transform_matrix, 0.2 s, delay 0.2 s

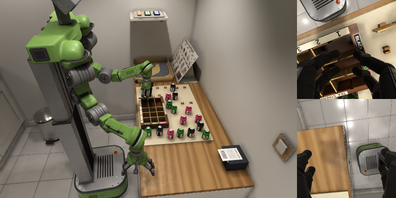R 311 -525 133, 0 0 -100, -98 17 0, 126, tips 18 -74 147, 18 74 147, -18 74 147, -18 -74 147. L 455 85 99, 0 -1 -100, 45 90 -1, 24, tips 18 20 147, 18 -20 147, -18 -20 147, -18 20 146. Base. Camera 277 -1020 992, 13 76 -63, 99 -17 0
right matrix: -0.173 -0.985 0.001 0.311 -0.985 0.173 0.003 -0.525 -0.003 -0.001 -1.000 0.133; gripper: 0.126; thumb: 0.018 -0.074 0.147; index: 0.018 0.074 0.147; middle: -0.018 0.074 0.147; ring: -0.018 -0.074 0.147
left matrix: -0.895 0.445 0.002 0.455 0.445 0.895 -0.008 0.085 -0.005 -0.007 -1.000 0.099; gripper: 0.024; thumb: 0.018 0.020 0.147; index: 0.018 -0.020 0.147; middle: -0.018 -0.020 0.147; ring: -0.018 0.020 0.146
base: 0.000 0.000 0.000

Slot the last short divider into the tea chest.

right matrix: -0.173 -0.985 0.001 0.311 -0.985 0.173 0.002 -0.525 -0.002 0.000 -1.000 0.133
left matrix: -0.729 0.684 -0.003 0.453 0.684 0.729 0.000 0.124 0.002 -0.002 -1.000 0.101; index: 0.018 -0.021 0.146
base: 0.000 0.000 0.001
